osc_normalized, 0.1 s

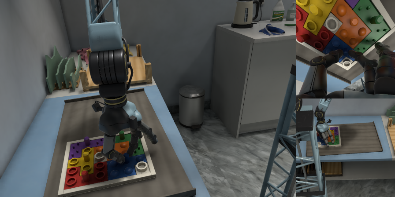R 503 -136 56, -3 -1 -100, -79 -62 3, 14, tips 0 -19 175, 30 94 176, 0 18 178, -30 100 174. Camera 507 384 506, -14 -87 -46, -98 20 -6

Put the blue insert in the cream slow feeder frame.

[0.000, 0.000, 0.000, 0.000, 0.000, 0.000, 0.78, 0.000, -0.015, 0.000, 0.000, 0.007, -0.004, 0.000, 0.021, 0.000, 0.000, 0.007, -0.004]
